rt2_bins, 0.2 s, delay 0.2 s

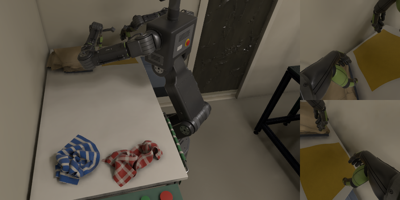R 454 -93 928, 7 -1 -100, 99 -14 7, 54, tips 15 13 125, 21 81 125, 4 83 125, -12 83 122, -27 84 110. L 531 95 932, 6 -4 -100, -78 62 -7, 56, tips 15 -11 124, 21 -82 125, 4 -83 125, -12 -83 122, -28 -85 109. Base. Camera -606 1095 1759, 42 -62 -66, -80 -60 6

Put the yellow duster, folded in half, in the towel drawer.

0 126 119 108 129 132 117 106 128 128 128 128 128 128 128 128 128 128 128 128 128 128 128 134 108 106 130 131 114 105 128 128 128 128 128 128 128 128 128 128 128 128 128 128 128 128 128 128
